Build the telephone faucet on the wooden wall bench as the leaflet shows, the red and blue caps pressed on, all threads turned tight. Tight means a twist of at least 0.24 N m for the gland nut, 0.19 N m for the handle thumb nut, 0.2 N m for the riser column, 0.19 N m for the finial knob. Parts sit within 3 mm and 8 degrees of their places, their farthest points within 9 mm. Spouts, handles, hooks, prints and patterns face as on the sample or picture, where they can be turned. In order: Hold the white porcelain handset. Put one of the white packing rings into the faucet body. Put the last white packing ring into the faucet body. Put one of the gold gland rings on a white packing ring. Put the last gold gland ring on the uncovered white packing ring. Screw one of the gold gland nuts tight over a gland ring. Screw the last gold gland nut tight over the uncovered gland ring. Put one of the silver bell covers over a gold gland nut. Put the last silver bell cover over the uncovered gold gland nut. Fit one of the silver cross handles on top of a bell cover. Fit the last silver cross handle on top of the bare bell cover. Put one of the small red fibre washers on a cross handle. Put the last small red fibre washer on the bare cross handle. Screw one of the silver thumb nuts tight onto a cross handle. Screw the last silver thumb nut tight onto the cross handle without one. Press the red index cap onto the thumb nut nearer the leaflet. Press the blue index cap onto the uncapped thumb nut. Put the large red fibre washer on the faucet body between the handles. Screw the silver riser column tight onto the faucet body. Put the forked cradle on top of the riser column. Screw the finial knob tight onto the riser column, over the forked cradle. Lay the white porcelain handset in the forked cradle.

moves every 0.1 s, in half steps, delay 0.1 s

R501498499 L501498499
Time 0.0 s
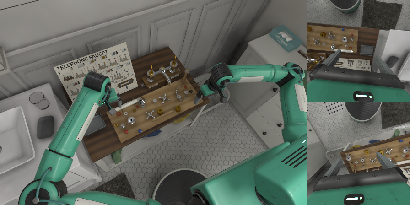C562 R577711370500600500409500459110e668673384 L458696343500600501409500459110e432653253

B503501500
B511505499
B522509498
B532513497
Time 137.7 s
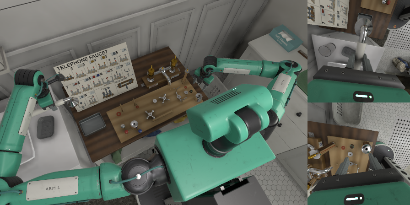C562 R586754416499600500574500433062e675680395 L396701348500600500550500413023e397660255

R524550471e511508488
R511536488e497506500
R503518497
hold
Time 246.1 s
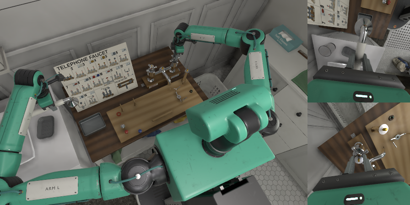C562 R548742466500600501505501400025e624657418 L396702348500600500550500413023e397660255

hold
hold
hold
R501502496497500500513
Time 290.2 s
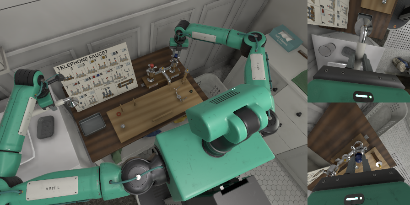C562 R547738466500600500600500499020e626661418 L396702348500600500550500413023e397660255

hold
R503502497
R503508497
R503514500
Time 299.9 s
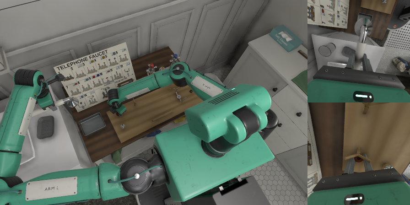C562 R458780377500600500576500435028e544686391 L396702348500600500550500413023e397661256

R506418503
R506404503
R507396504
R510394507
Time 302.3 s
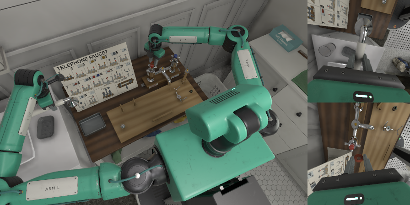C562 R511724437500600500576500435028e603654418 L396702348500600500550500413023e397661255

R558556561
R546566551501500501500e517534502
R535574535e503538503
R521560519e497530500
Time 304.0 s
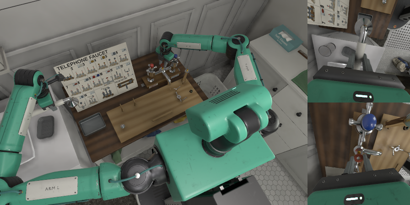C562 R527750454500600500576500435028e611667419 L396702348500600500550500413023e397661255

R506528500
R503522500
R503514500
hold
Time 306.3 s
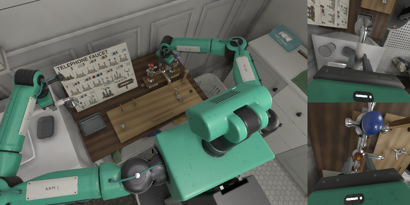C562 R528755455500600500577500436041e611670419 L396702348500600500550500413023e397661255

R538450491500426503500
R542464490500412503500
R548474490500406500500
R549480488500406500500e541486494 Le499498507
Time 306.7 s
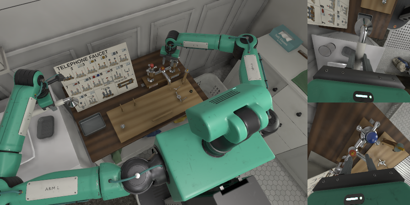C562 R535745453500600500599501485041e621665419 L396701348500600500550500413023e397661255

R550482487500406500500
R550484487500406500500
R552488488500406500500
R553492489500406500500
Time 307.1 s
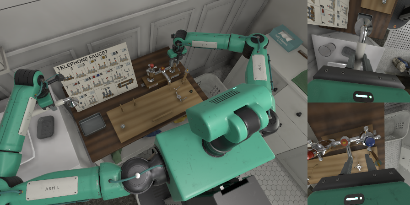C562 R546741450500600500584500554041e631662417 L396702348500600500550500413023e397660255

R552494488499406501500
R552494485499408501500e546494485
R556496486501414501500e547492484
R556500486500426500500
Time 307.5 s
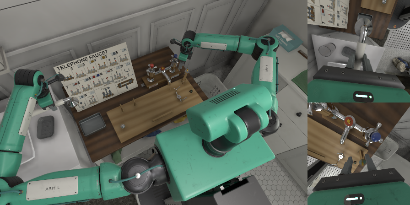C562 R557740448500600500527500596041e643662414 L396702348500600500550500413023e397661255

R546508488500456500500
R532514492500486500500
R515508495
R504502498
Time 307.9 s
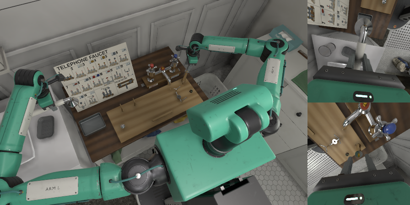C562 R567741446500600500492500600041e651662411 L396701348500600500550501413023e397660255

R501498499500500500500
R501498499
hold
hold
hold
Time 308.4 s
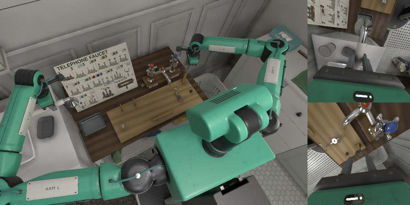C562 R567742446500600500492500600041e652662411 L396701348500600500550500413023e397660255

hold
R504508498
R504520498
R506536500
R506548500
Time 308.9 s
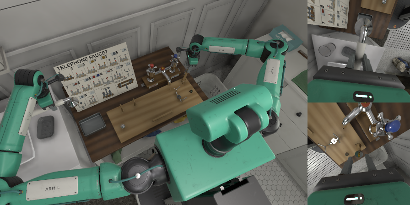C562 R567744446500600500492500600041e651664411 L396702348500600500550500413023e397660255

R504550498499500499500
R501544499
R501532499
R503520497
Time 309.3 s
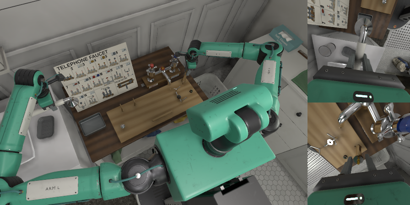C562 R568755446501600499492501600041e649668411 L396701348500600500550500413023e397660255

hold
hold
hold
hold
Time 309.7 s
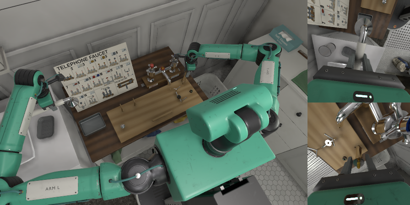C562 R568758446501600500492501600041e649670412 L396701348500600500550500413023e397660255

R503498500501500501460
hold
hold
hold
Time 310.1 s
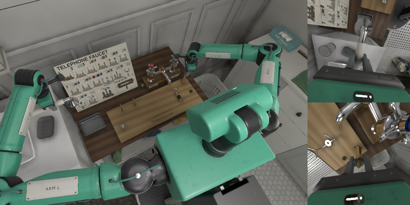C562 R568758446500600500492500600028e649670411 L396701348500600500550500413023e397660255

hold
R500486497
R499472499500496500500
R487454502499474501500
R476440505499450501500e479472511
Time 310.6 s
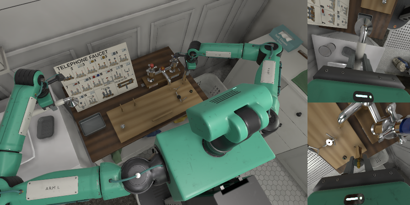C562 R566752446500600500483500599028e649668412 L396701348500600500550500413023e397660255

R464442510500428500500e467470513
R455452513500412500500
R451462512500406500500
R450464513501404501500
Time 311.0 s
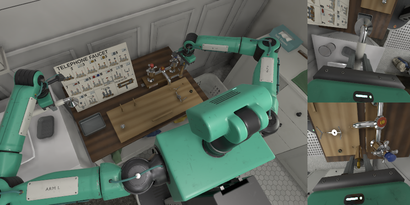C562 R558743449501600499435501576028e644664414 L396702348500600500550500413023e397661255

R450466513500406503500
R450466513500406503500
R450466513501404501500e445490512
R450466513501404501500e444490511
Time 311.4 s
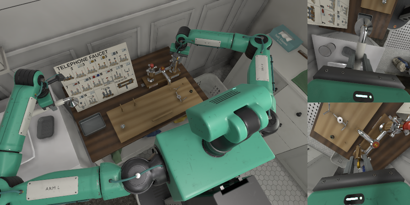C562 R546736452500600500401500513028e633662417 L396701348500600500550500413023e397661255

R450466513500406500500e444490508
R451468512500406500500e442492507
R450464513501408501500
R450464513500418503500
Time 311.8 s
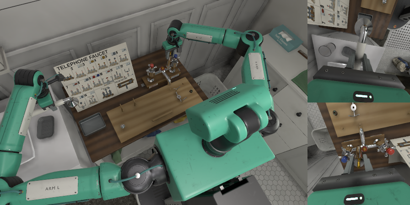C562 R534729455501600500417500444028e622660419 L396702348500600500550500413023e397661255

R457470512500446503500
R472480507500476500500
R487486502
hold
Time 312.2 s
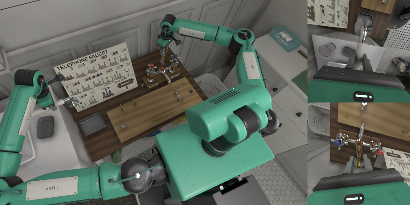C562 R525724458500600499441500420028e612659419 L396702348500600500550500413023e397661255

R504496498
hold
hold
hold
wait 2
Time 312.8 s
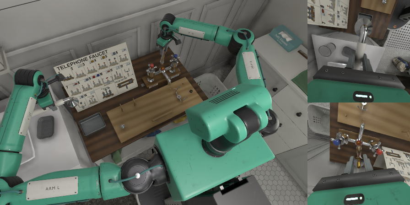C562 R525723458500600499440500420028e611658419 L396702348500600500550500413023e397661255

R506500497
R510504493
R512508487
R514514485501500501500
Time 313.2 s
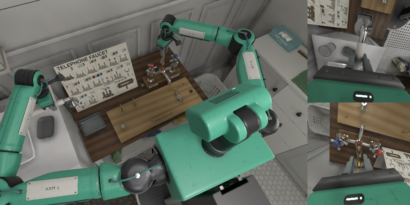C562 R526724457500600499440500420028e612659419 L396702348500600500550500413023e397661255

R512520487
R511524491
R507524495
R503520497
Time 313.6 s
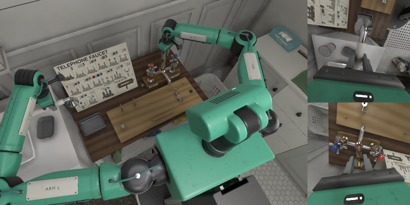C562 R528730455500600500440500420028e615661419 L396701348500600500550500413023e397661255

R501512499
R504508498
hold
hold
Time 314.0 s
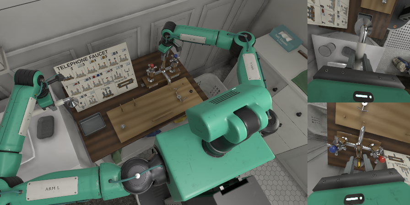C562 R528732454500600500440500420028e614663419 L396701348500600500550501413023e397661255

hold
R503502500500548500500
R503502500500598500500
R504502498500614500500e494496500
R504502498500616500500
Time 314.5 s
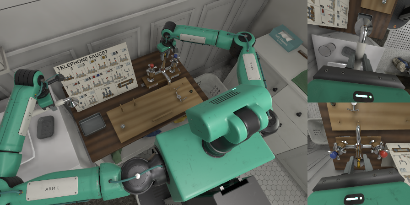C562 R528732454500600500416500446028e614663419 L396701348500600500550500413023e397661255

R504502498499616499500
R504502498499616499500
R504502498499616499500e489494500
R504502498499616499500
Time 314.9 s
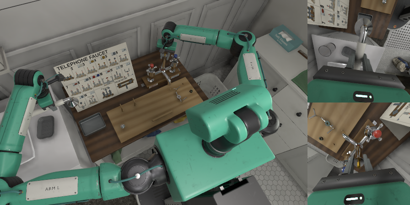C562 R528733455499600501405499530028e614661419 L396702348500600500550500413023e397661255

R504502498499614499500
R504502498499614499500
R504502498497614500500
R504502498497614500500e489492500
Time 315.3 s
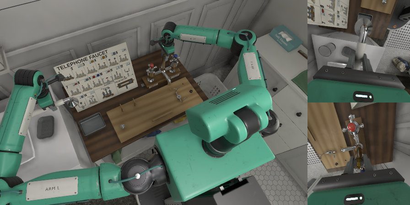C562 R528733455500600501464499593028e614660419 L396702348500600500550500413023e397661255

R504502498497616500500
R504502498497614500500
R504502498497614500500
R503502497497614500500
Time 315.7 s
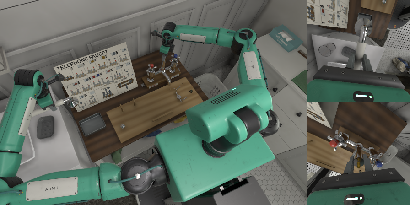C562 R528733455500600502557499582028e613657419 L396702348500600500550500413023e397661255

R503502497496616502500
R503502497496616502500e493492499
R503502497496616502500
R503502497497616503500
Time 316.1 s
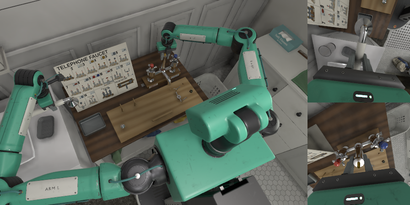C562 R528733455501600501598499519028e613655419 L396701348500600500550500413023e397661255

R503502497499614501500
R503502497499614501500
R503502497499614501500
R503502497499616501500
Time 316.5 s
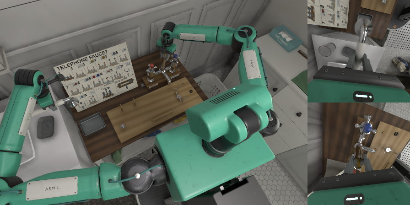C562 R528733455501600501569500428028e612653419 L396702348500600500550500413023e397661255

R503502497499614501500e490490499
R503502497499606501500
R503500497499564501500
R503500497499522501500
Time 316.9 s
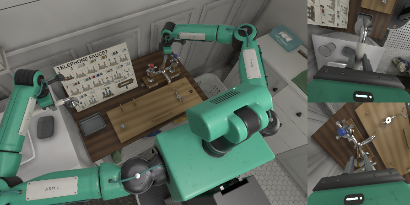C562 R528733455500600501502501400028e611651418 L396702348500600500550500413023e397660255

hold
hold
R503502497499500501512
hold
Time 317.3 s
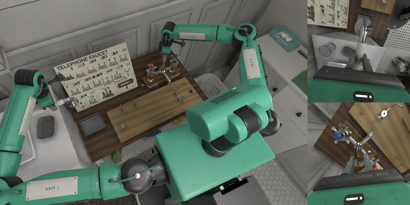C562 R528733455500600500491500400028e611651418 L396702348500600500550500413023e397661255

hold
hold
R504498498500492500500
R504498498501454501500
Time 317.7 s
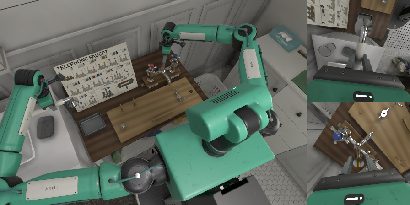C562 R528733454500600500491500400040e611651418 L396702348500600500550500413023e397661255

R503498500501414501500
R501498499501396501500
R504498498500394500500
R504498498500394500500
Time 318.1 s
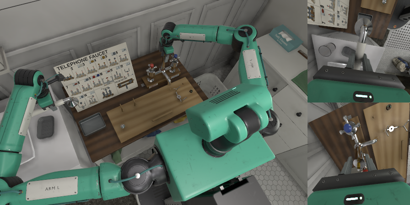C562 R528733454500600500554500416040e612654419 L396701348500600500550500413023e397661255

R503498500501394501500
R504498498500392503500e496508502
R504498498499394501500
R504498498501394501500
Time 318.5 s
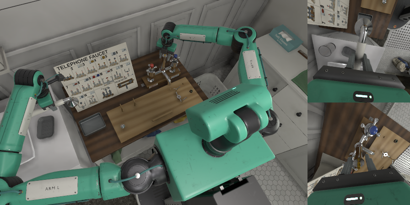C562 R528733454500600500596500471040e613655419 L396702348500600500550500413023e397661255

R504498498501392501500
R503496500501394501500
R501498499501394501500
R503498497500394500500
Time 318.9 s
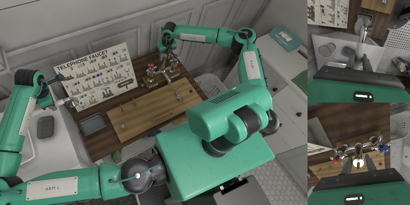C562 R528733455500600500586500551040e613657419 L396702348500600500550500413023e397661255

R504498498500394500500e494504500
R503498500500394503500
R501498499500394503500
R504500498500394500500
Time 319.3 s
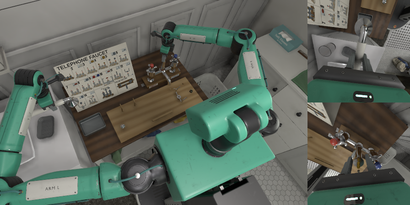C562 R528733455500600500522500598040e614658419 L396702348500600500550500413023e397661255

R504498498501392501500
R503498497501392501500
R501498499500394500500
R503498500500394500500e492502500
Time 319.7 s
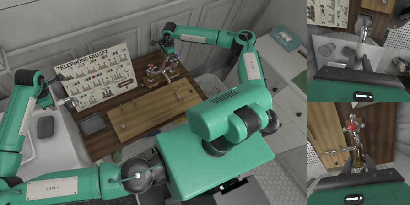C562 R528733454500600501435499576040e614661419 L396702348500600500550500413023e397661255

R504498498500402500500
R504496498500440500500
R504498498499480501500
hold
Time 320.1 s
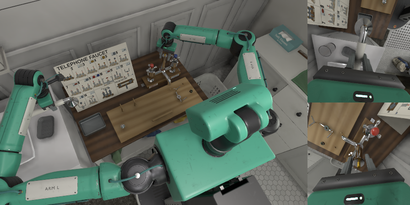C562 R528733454500600500405500530040e614661419 L396702348500600500550500413023e397660255

R501498499500500500500
R501498499500500500460
hold
hold
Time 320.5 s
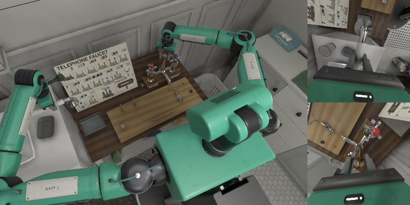C562 R528733455500600500404500529040e614661419 L396702348500600500550500413023e397660255

hold
hold
hold
R504498498501508501500
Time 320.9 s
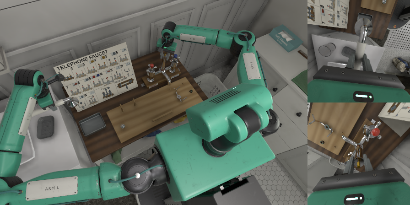C562 R528733455500600500404500529028e614661419 L396702348500600500550500413023e397660255

R504498498501546499500
R504498498501586499500
R503498497501602499500
R501498499501606499500
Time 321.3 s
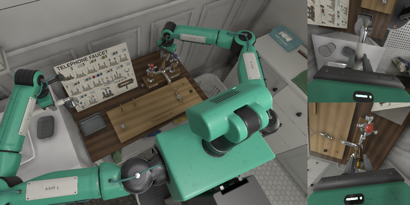C562 R528733454499600500420500560028e614661419 L396702348500600500550500413023e397660255

R501498499500608497500e487490499
R501498499500606497500
R501500499500606497500
R501500499500608497500
